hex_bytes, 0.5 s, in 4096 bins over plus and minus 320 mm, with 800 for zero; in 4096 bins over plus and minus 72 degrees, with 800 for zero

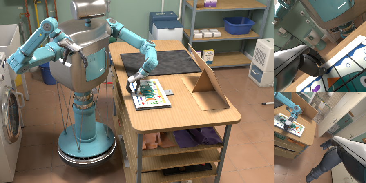R -303 687 1405, 0 100 0, 98 0 -20, 96, tips 15 -12 123, 21 106 124, 4 106 125. L -5 1008 1680, 0 100 0, 97 0 22, 14, tips 15 -32 125, 24 -61 126, 7 -61 125. Base. Camera 1050, 1 52 86, 100 -2 0

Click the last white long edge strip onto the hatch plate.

8008008008008008000008008008008008008008008008008017FE810800800800E7A8017F380280180D80380080C803800800800
